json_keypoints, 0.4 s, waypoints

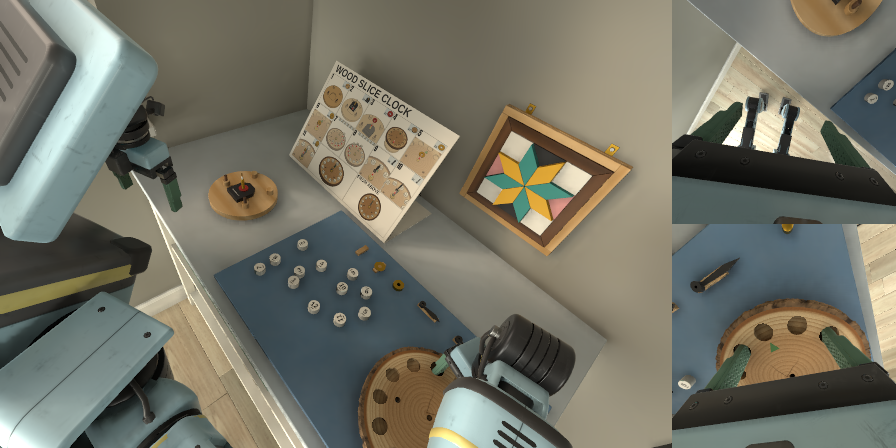R 317 -673 54, 1 0 -100, -66 -75 -1, 101. L 371 -18 161, 0 0 -100, 0 -100 0, 110. Base. Camera 62 -487 624, 66 20 -73, 41 -91 12
{"right": {"points": [315.3, -673.1, 173.9, 356.5, -627.6, 54.4, 276.9, -718.2, 53.4]}, "left": {"points": [370.6, -17.8, 281.0, 370.6, -82.8, 160.9, 370.6, 47.2, 161.0]}, "base": [0.0, 0.0, 0.000]}

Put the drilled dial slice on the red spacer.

{"right": {"points": [326.2, -653.8, 228.9, 364.2, -611.9, 109.5, 290.4, -694.3, 108.3]}, "left": {"points": [370.8, -17.0, 281.0, 370.7, -82.0, 161.0, 370.7, 48.0, 161.0]}, "base": [0.3, -0.2, 0.000]}
